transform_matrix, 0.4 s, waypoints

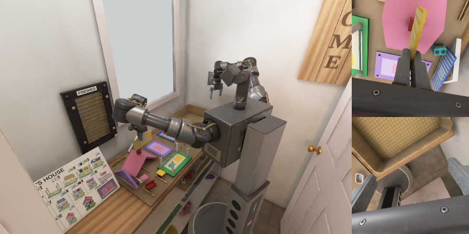R 564 -386 342, 0 0 -100, 0 -100 0, 110. L 505 401 231, 1 1 -100, 94 33 1, 4. Base. Camera -434 737 924, 73 -49 -48, -57 -82 -1
right matrix: 1.000 0.000 0.000 0.564 0.000 -1.000 0.000 -0.386 0.000 0.000 -1.000 0.342; gripper: 0.110
left matrix: -0.333 0.943 0.010 0.505 0.943 0.333 0.010 0.401 0.006 0.013 -1.000 0.231; gripper: 0.004
base: 0.000 0.000 0.000

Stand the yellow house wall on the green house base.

right matrix: 1.000 0.000 0.000 0.564 0.000 -1.000 0.001 -0.386 0.000 -0.001 -1.000 0.341
left matrix: -0.333 0.943 0.004 0.432 0.943 0.333 0.002 0.275 0.001 0.005 -1.000 0.211; gripper: 0.000
